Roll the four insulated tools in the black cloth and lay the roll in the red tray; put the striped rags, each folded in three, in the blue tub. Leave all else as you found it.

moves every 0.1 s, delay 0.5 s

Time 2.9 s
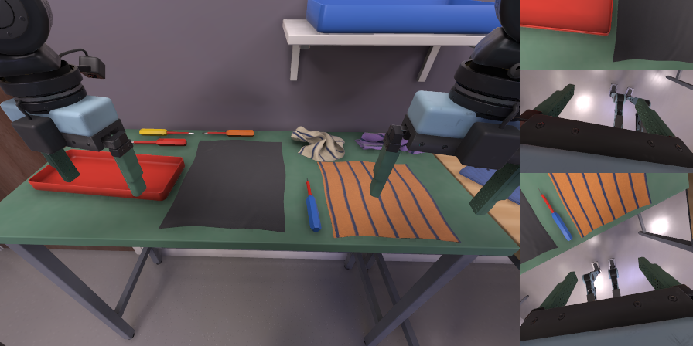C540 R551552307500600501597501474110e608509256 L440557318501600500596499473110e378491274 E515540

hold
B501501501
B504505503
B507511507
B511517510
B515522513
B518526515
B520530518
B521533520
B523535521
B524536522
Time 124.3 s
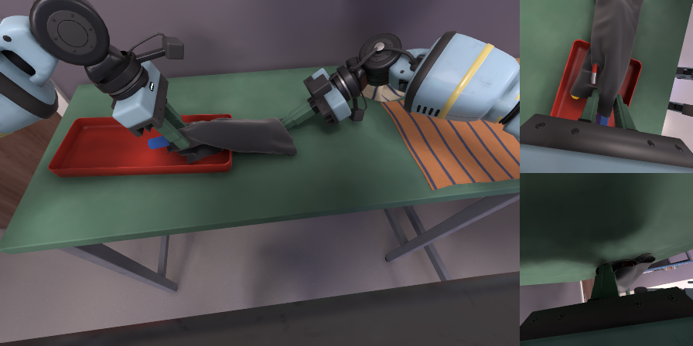C556 R510590349420557482521500402000e603549300 L463581331537593504511500401026e385547281 E493556

hold
hold
hold
hold
hold
hold
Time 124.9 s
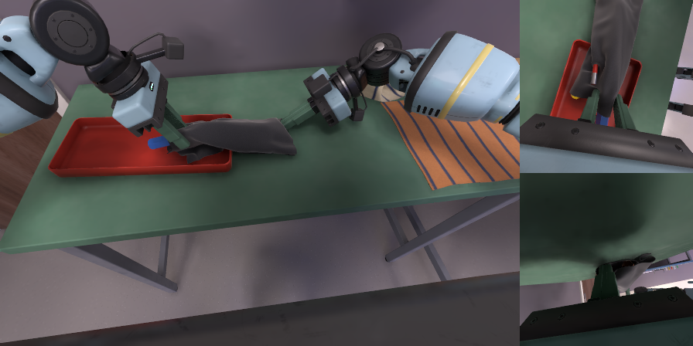C556 R510590349420557482521500402000e603549300 L463581331537593505511500401026e385547281 E493556

hold
hold
hold
hold
hold
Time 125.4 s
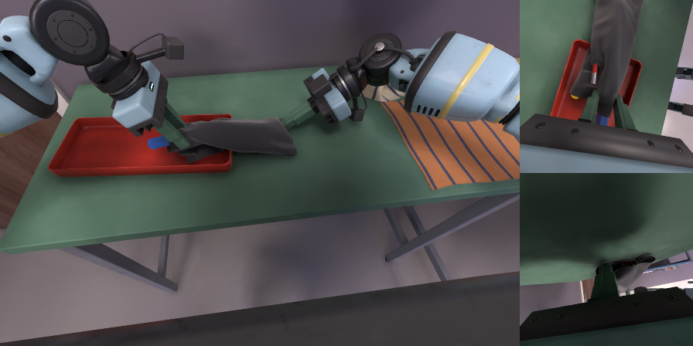C556 R510590349420557482521500402000e603549300 L463581331537593505511500401026e385547281 E493556

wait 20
R500500499500500500512
R501500499500500500522
R501500500
hold
hold
R500500500500500500507
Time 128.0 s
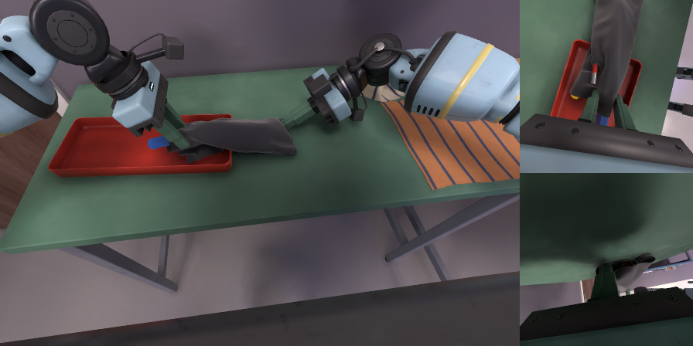C556 R510590349420557482521500402000e603549300 L463581331537593505511500401026e385547281 E493556

hold
R499500500
R498500500
R497500500
R496499499
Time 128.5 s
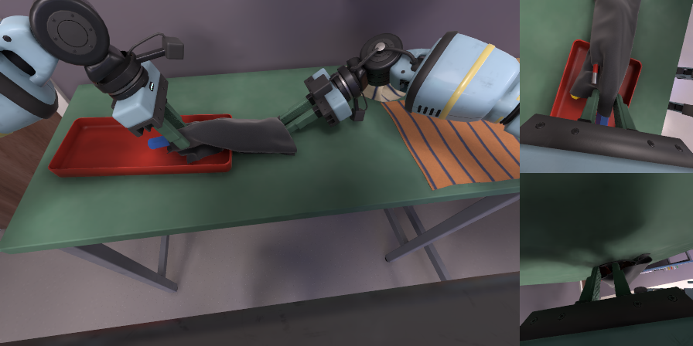C556 R511590349420557482521500402022e603549300 L463581331537593505511500401026e385547281 E493556

R494499498
R492499498
R492499498
R493499498
R493500498
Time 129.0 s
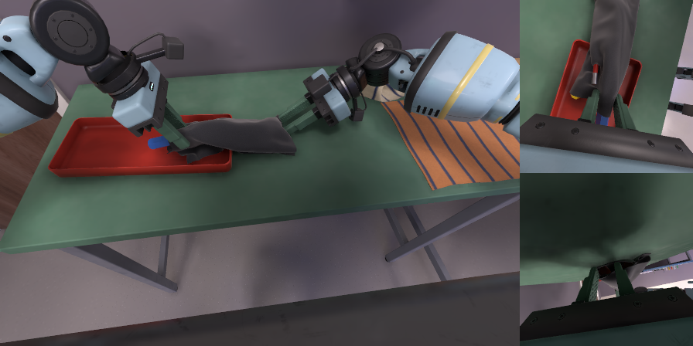C556 R510590349420557482521500402029e603549300 L463581331537593505511500401026e385547281 E493556

R494500499
R496500499
hold
hold
hold
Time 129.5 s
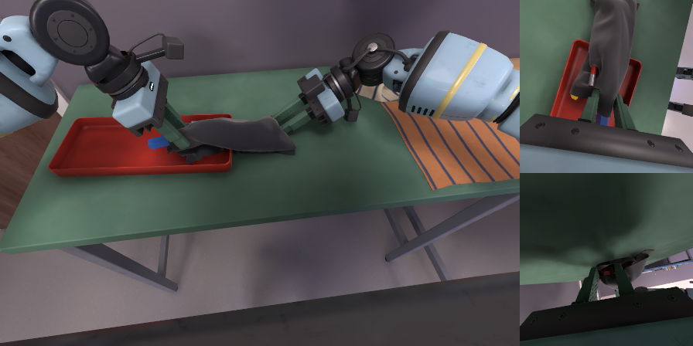C556 R506589348420557482521500402029e602549301 L463581331537593504511500401026e385547281 E493556

hold
hold
hold
hold
hold
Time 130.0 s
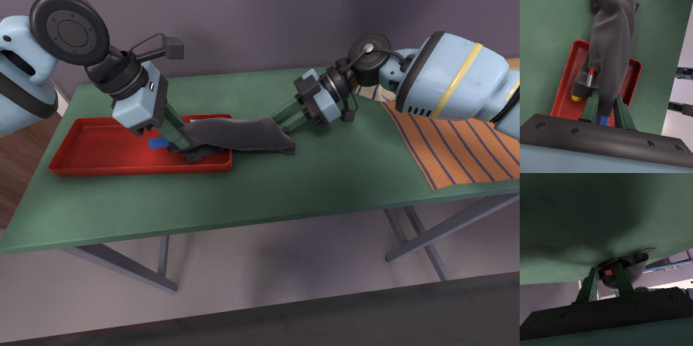C556 R505589348420557483521500402029e601549301 L463581331537593505511500401025e385547281 E493556

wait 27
R499500500
R498500500
R497499500
R496499499
R496500499
R496500499
R497500499
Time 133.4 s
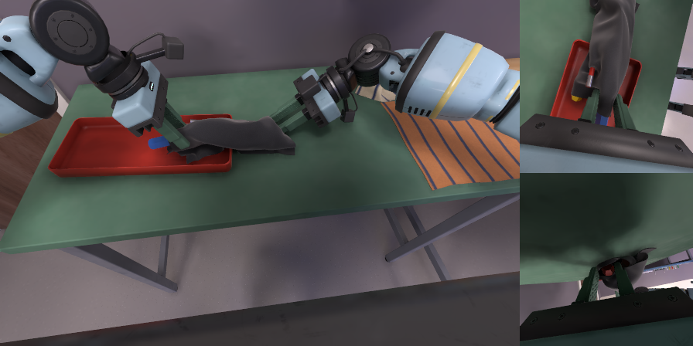C556 R505589348420557482521500402029e601549301 L463581331537593505511500401025e385547281 E493556

hold
R499500500
R499500500500500500492
hold
R499500500500500500492
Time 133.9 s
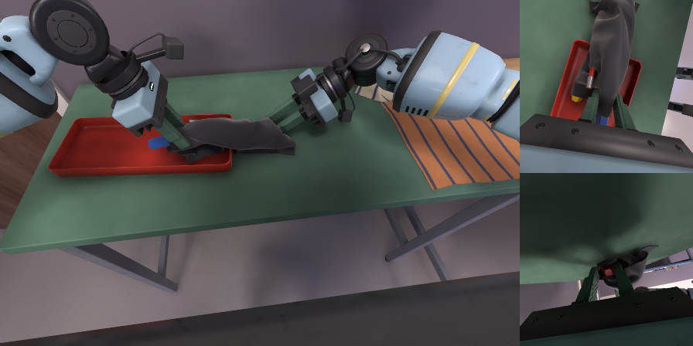C556 R503589348420557483521500402029e600549302 L463581331537593505511500401025e385547281 E493556

hold
hold
hold
R500500500500500500492
hold
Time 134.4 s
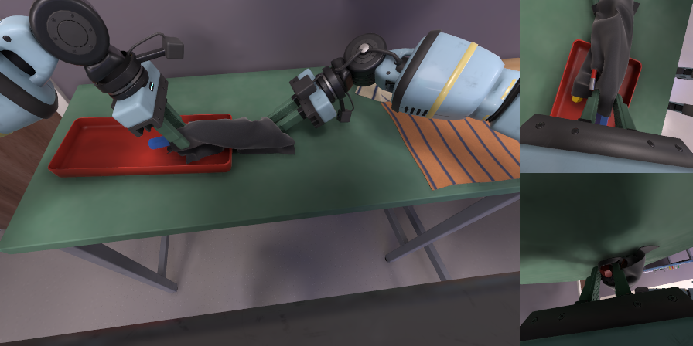C556 R503589347420557482521500402023e600549302 L463581331537593505511500401025e385547281 E493556

hold
hold
hold
R501500500
R502500501
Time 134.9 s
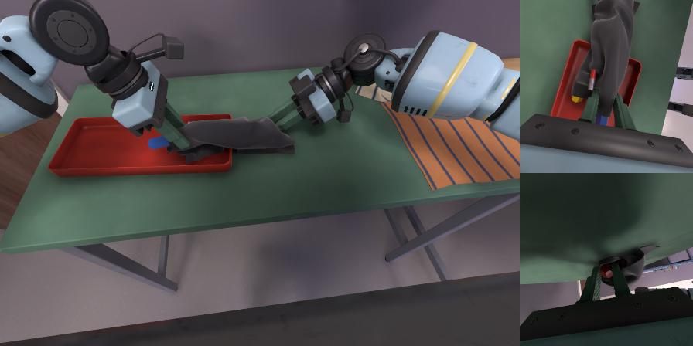C556 R502589347420557482521500402021e600549302 L463581331537593505511500401025e385547281 E493556

R504500501500500499500
R506500501500500498500
R507500502501500498500
R507501502
R507500502500500499500
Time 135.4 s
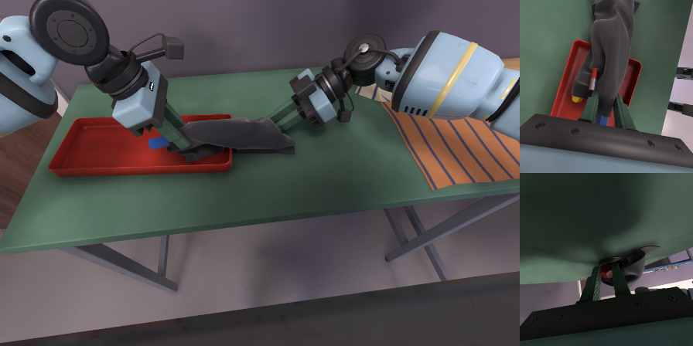C556 R503589347420557482521500402021e600549302 L463581331537593505511500401025e385547281 E493556

R508500502500500498500e503494499
R508500502
R508501502501500498500
R508500502
R508500502500500498500
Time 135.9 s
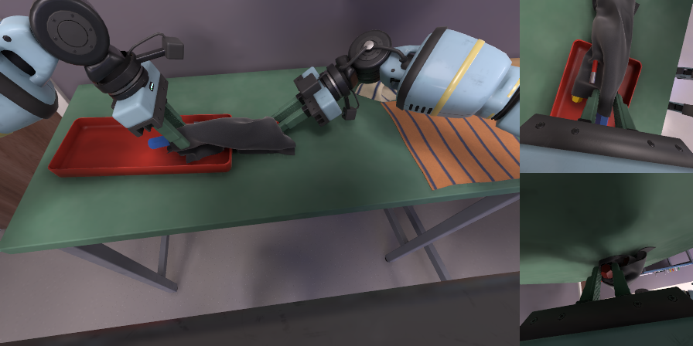C556 R506589348421559483521500402021e601548301 L463581331537593505511500401025e385547281 E493556

R508500502500500498500
R508500502
R508500502501500498500
R508501502
R506501502
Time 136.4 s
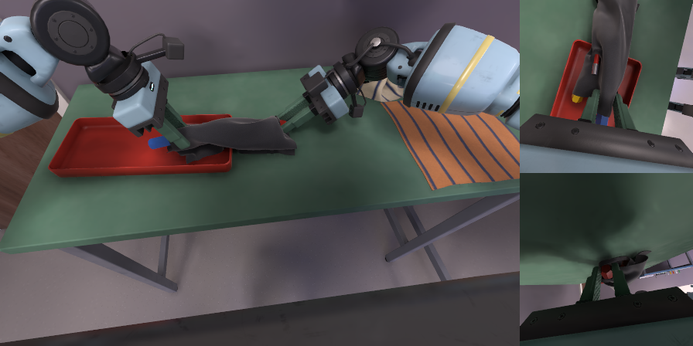C556 R510589349423561483522500402021e603547301 L463581331537593505511500401025e385547281 E493556

R505501501500501498500
L499499500500500500504
hold
R502501501
L499500500500500501504
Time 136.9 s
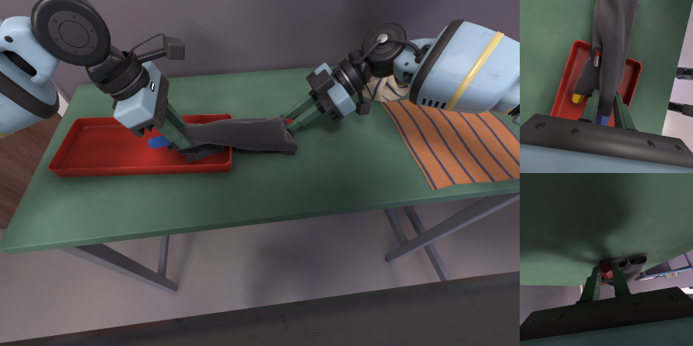C556 R513589350424563483522500402021e604546300 L464581331537593505511500401025e385547281 E493556

hold
hold
hold
hold
hold
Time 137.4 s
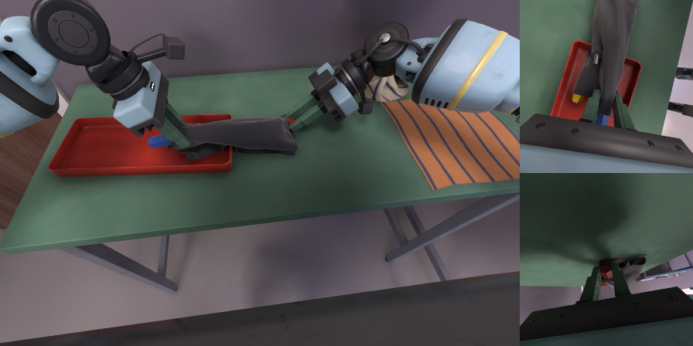C556 R514589350425564484521500402021e604545300 L464581331537593505511500401024e385547281 E493556

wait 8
R502500501
R503500501
R504501501
R504501501
R505500501500500499500
R505500501500500498500
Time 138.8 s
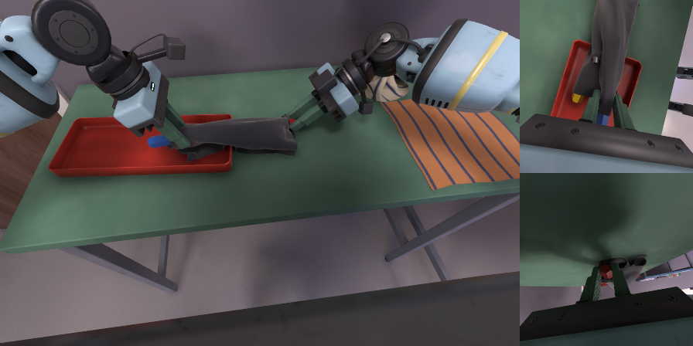C556 R514589350425564484521500402021e604545300 L464581331536593505511501401023e385547281 E493556

R505501502
R504501501
hold
R502500501501500499500
hold
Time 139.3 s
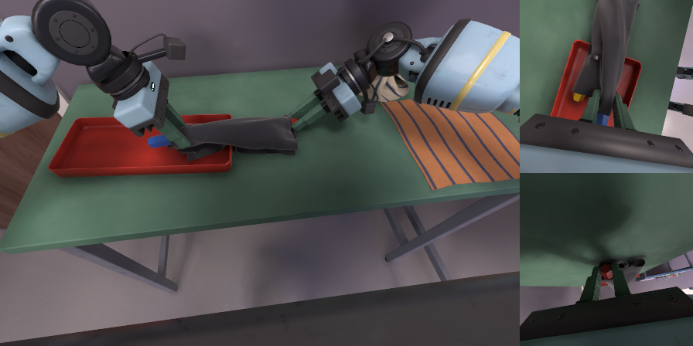C556 R516589350425564484521500402021e605546299 L464581331536593505511501401023e386547281 E493556

hold
hold
hold
hold
hold
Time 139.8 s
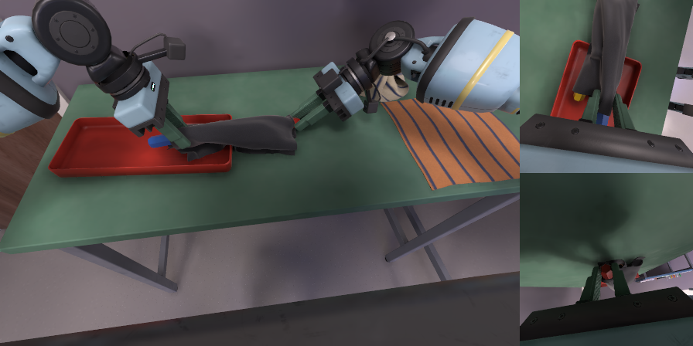C556 R517589351426565484521500402021e605545299 L464581331536593505511501401023e386547281 E493556

hold
hold
hold
hold
hold
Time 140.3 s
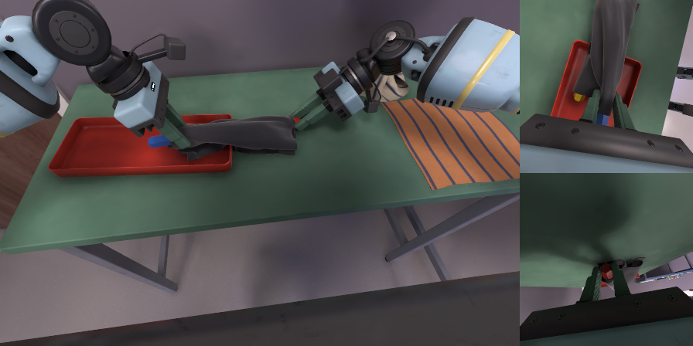C556 R517589351426565484521500402021e605545299 L464581331536593505511501401023e386547281 E493556

L499499500
L500497500499500502500
L502493499499500505500
R500499500500500501500 L504489499499500509500
L505486500498500512500
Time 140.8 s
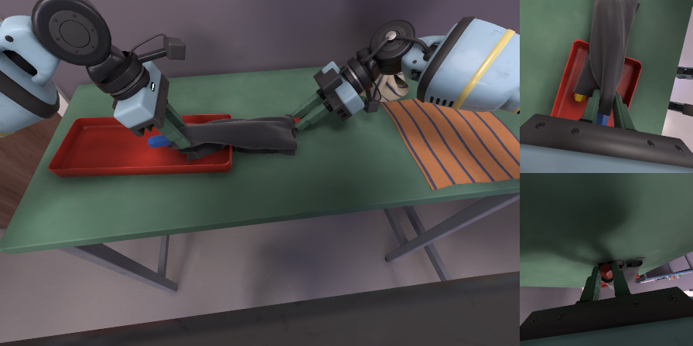C556 R517589351426566484521500402021e605545299 L464581331536593505511501401023e385547281 E493556

R501499500499500501500 L507484500498500514500
R503499500499500502500 L509483499498500514500
R505499499 L511484499498500514500
R507499499500500502500 L513485500498500513500
R510498500500500502500 L514488500499501511500e527477511
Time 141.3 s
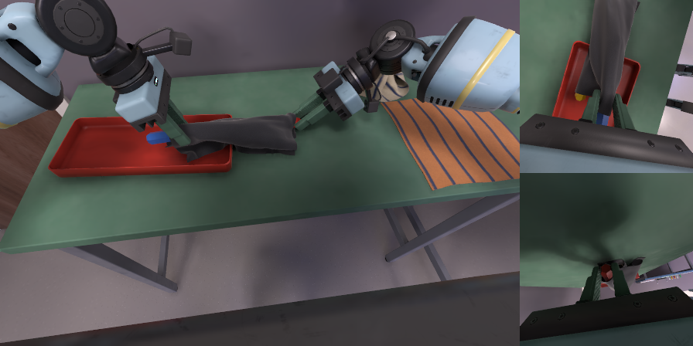C556 R517589351426565484521500402021e605545299 L464579331529596504511500401023e389544283 E493556

R513499500 L516490500499501509500e525475508
R516499499500500501500e509497494 L518493500499500506500e523482506
R519499500 L519496500e519492505
R521500500 L520499500e518497505
R521501500 L520501500500500500500
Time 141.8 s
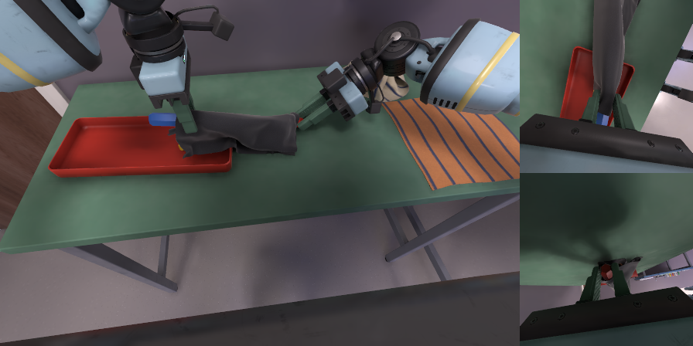C556 R519589350424563483522500402021e607546298 L469570331504600500512500401023e403534292 E493556

R520499500 L521499500
R520500499 L521500500
R521500500 L521500500
R521500500 L520500500
R520500500 L520500500
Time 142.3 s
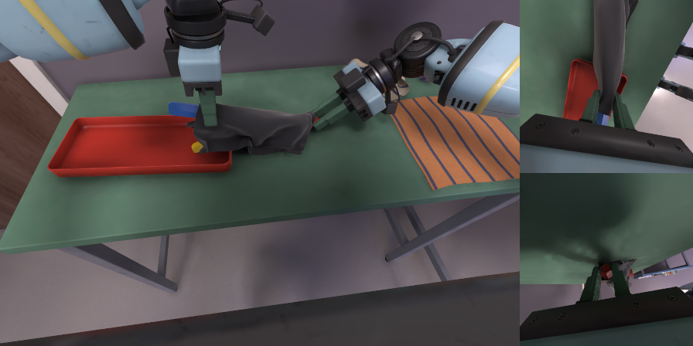C556 R528588350423562483521500402021e612546295 L479568331495600499511500401023e415526295 E493556

R520500500 L520499500
R521500500 L521499500
R521500499 L521500500
R521500499 L520500500
R520499500 L520500500e520495500
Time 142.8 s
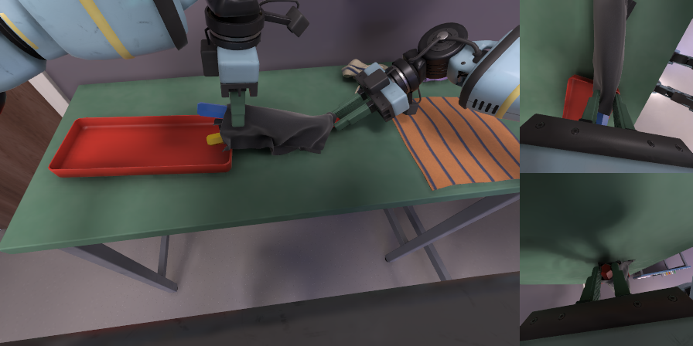C556 R539589350423562483521500402021e616546291 L490568331495600499511500401023e425526297 E493556

R520499500 L520500500
R521500500 L519501500
R520501499500500498500 L517505499500500499500
R519501499501500496500 L514510499500500498500
R514501498501500496500 L510515498501500498500
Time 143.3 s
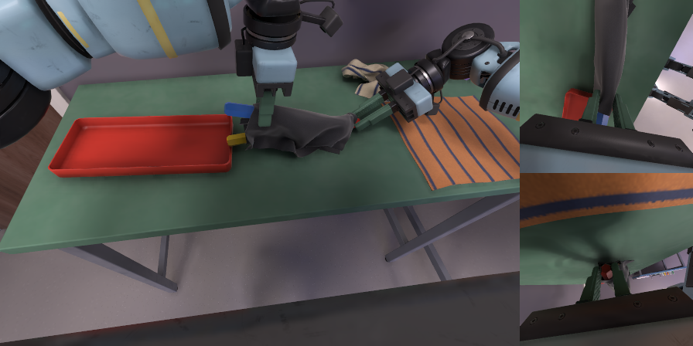C556 R550589350423562483521500402021e620546287 L501568331495600499511500401023e436526298 E493556

R509501499501500496500 L508518497501500497500
R509501499501500495500 L505519497500500497500
R510501498501500493500 L503520498500500497500
R507502498502500492500 L501520498501500496500
R503503498502500493500e502492499 L498520499501500496500
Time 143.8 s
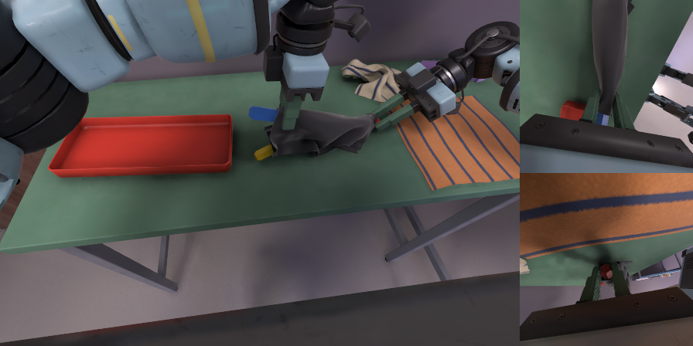C556 R561589349425564484521500402021e623545284 L511570331496600499511500401023e444526297 E493556

R501503499501500494500 L497519500500500496500
R500502499501499495500 L497518500500500496500e487510500
R500502499501499496500 L498514500501500497500
R500502499500500497500 L498510500500500498500
L499509500500500499500
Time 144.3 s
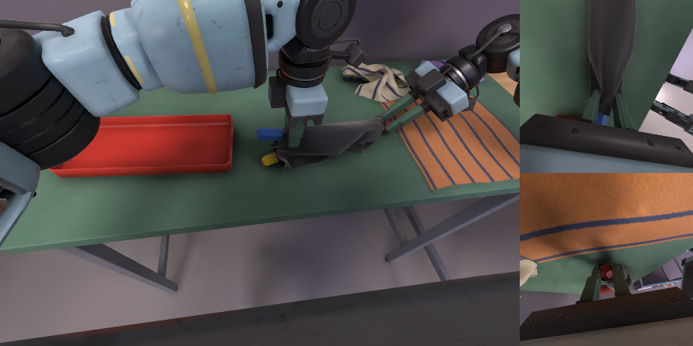C556 R566589348432572485521500402021e625543282 L513581329502600500511500401023e442533298 E493556

hold
hold
hold
hold
hold
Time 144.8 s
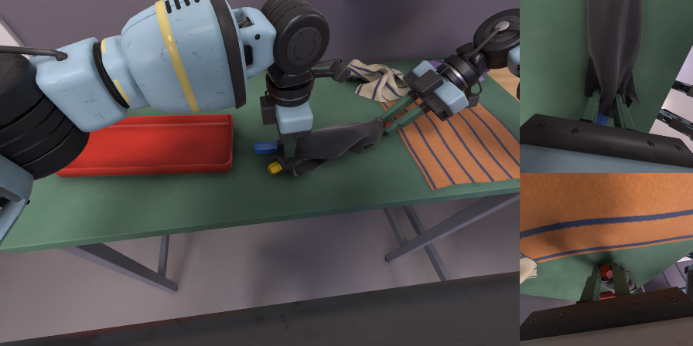C556 R566590348438577487521500402021e625541283 L512587329509600501511500401023e437538299 E493556

hold
L499508502
L499507502
R500500501 L499504501
L499501500
L499500500
L499499500
hold
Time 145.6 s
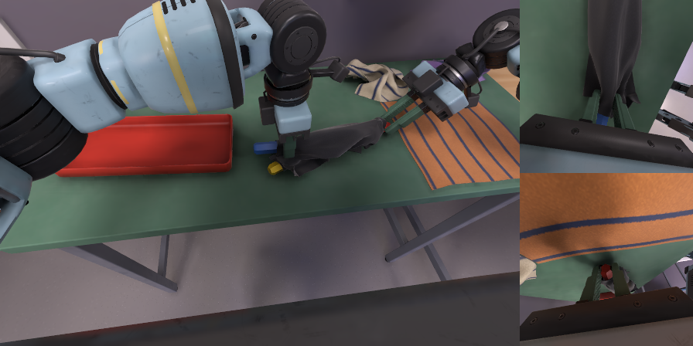C556 R566590348438577486521500402021e625541283 L512587329510599500511499401023e436538299 E493556

R500500500
hold
hold
hold
R500500500500500500510 L500500500500500500513
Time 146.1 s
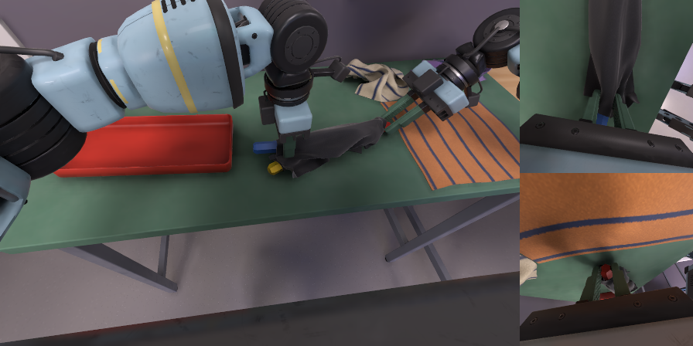C556 R566590348438578486521500402021e625541283 L512586329509600501511500401023e436537299 E493556

hold
hold
hold
hold
hold
hold
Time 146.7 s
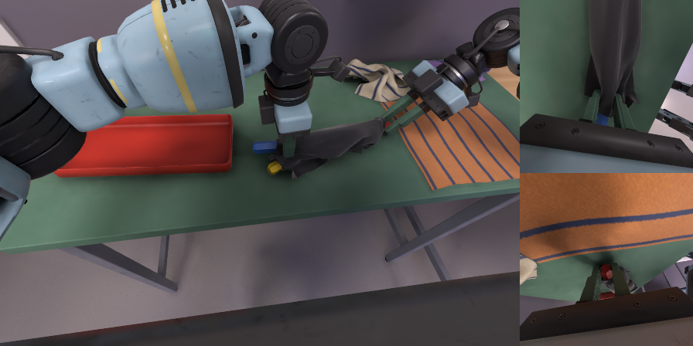C556 R566590348438578486521500402026e625541282 L512586329509600501511500401028e436537299 E493556

hold
hold
hold
hold
hold
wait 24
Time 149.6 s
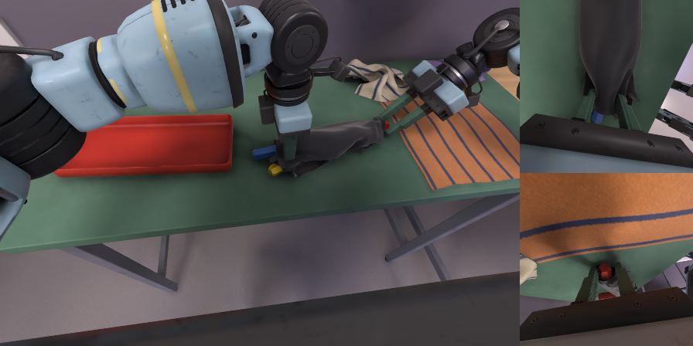C556 R566590348438578486521500402031e625541282 L512586329509600501511500401036e436537299 E493556

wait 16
R503498500 L500497500
R507496501 L499493500500500500503
R512491502 L496487500
R515488503501501499500 L493484499500500499500
R514487502501502497500 L488484497501500496500
R510487500501503495500 L483487496501500493500
R506488498501503495500 L479491496501500492500
R504490498500503495500 L479493495501500492500e466502495
R503492499500502496500 L479494495501500492500
R502494499501502497500 L479494495500500491500
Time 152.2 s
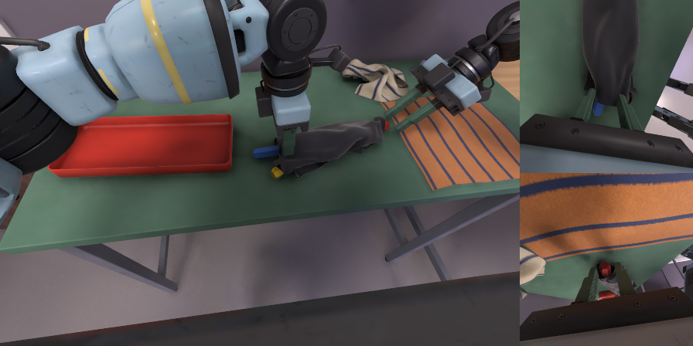C556 R571587348439578487521500402031e626539281 L510581329510600501511500401039e434535299 E493556

R502494499501502497500 L479494495500500491500
R501494498500502497500 L479494495501500492500
R501495498500502497500 L480494496501500492500
R502495499501502497500 L481494496501500492500
R502496500 L485496497501500494500
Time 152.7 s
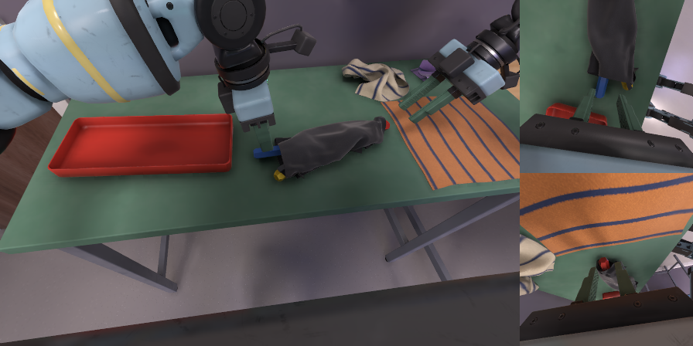C556 R574580348445583491516499401031e628536279 L500576326523597504511501401039e416536296 E493556

R501497499500501499500 L490497497500500496500
hold
L499500500
hold
hold
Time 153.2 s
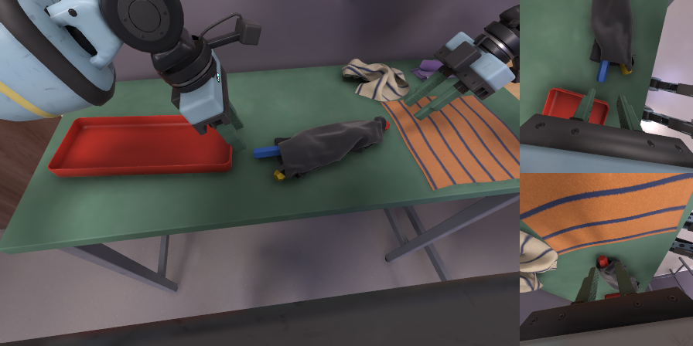C556 R575577347449586494512500401031e629535278 L489572324539592505511500401039e399541290 E493556

R499500499501498499500 L501500500500498500500
R499499498503495498500 L503499500499494501500
R497498496505491496500 L506499499498490502500
R497497494507489495500 L508499498498487503500e509490505
R496497493508487495500 L509499498498484503500e509489505
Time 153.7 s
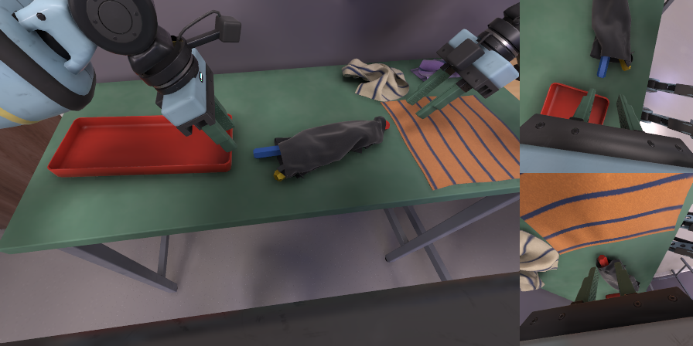C556 R575577347450587494511500401031e629534277 L486572323542591505511500401039e396542288 E493556

R496497492508487495500 L509499498497484503500e512491506
R495497492508486494500 L509499498497484503500e512493506
R496497493508486494500 L509499499497484503497e513491506
R496497493508486495500 L510499498497484503500
R496497493508487495500e502495497 L510499498498484504500
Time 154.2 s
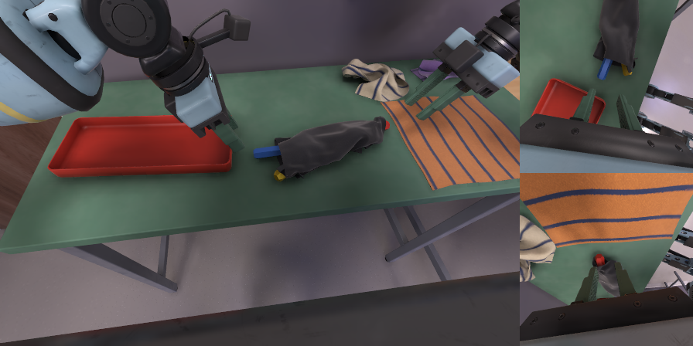C556 R574576345457590496525507403031e629534277 L489571323538592509528498404039e398540289 E493556

R495497493507487494500e502493498 L509499498498484504500
R495498493507487494500 L509499498498484503500
R495498493508486495500 L509500498497484502500
R496498493508486495500 L510500499498484502500
R495499494507486494500 L510500498498484503500
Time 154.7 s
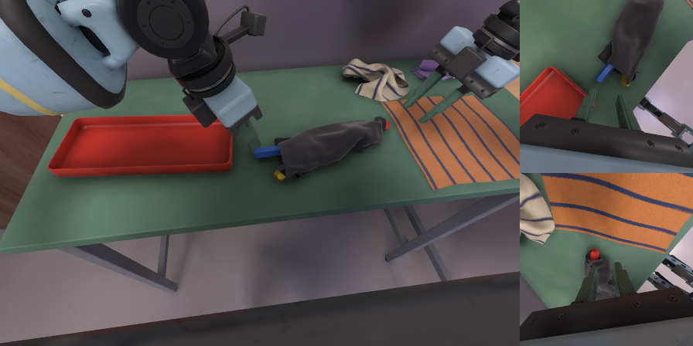C556 R572574341467594500550517415031e630532276 L494571321529595514556495417036e405535293 E493556

R494499494507486494500 L510501498499485503497
R494499494506486494500 L510502498499485502500
R494500494506486494500 L510502498499485501500
R493501495506486495500 L510502498500485501500
R493502495506485495500 L511502499500485501500
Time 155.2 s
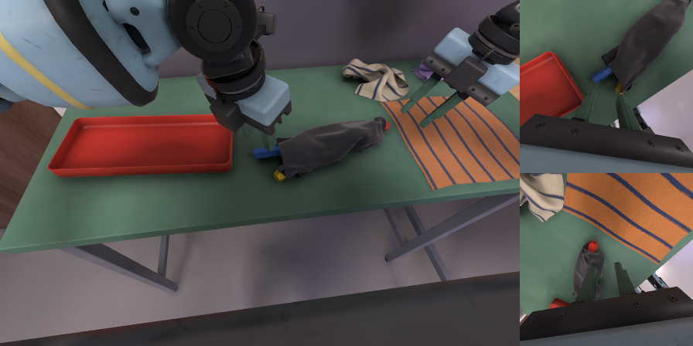C556 R569573337477597506572521434031e631530275 L499571320519597517578496438036e413531295 E493556

R493502495505485494500 L511503498501486501500
R493503495505486494500 L511504498501486501500e515494501
R492503495505486494500 L511504499501486501500e515495501
R492504496505485494500 L511504499502487500497
R492505496505485494500 L511506498502487501500
